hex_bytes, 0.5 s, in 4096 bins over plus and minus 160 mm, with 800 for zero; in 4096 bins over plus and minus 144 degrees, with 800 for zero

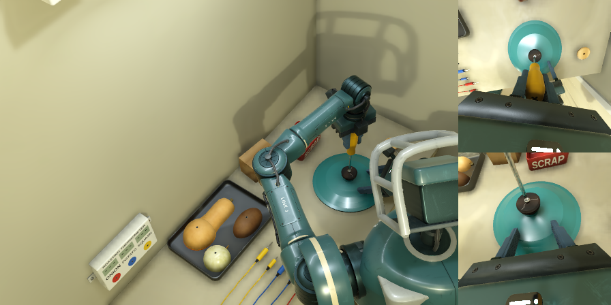R 241 1514 1042, -66 66 37, 49 1 87, 64. L 193 1347 1064, 0 100 0, 90 0 44, 27. Base. Camera 1552, -9 78 61, 99 11 0

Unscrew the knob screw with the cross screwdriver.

80080080080080080069E8078128777FF801637FFF800800800
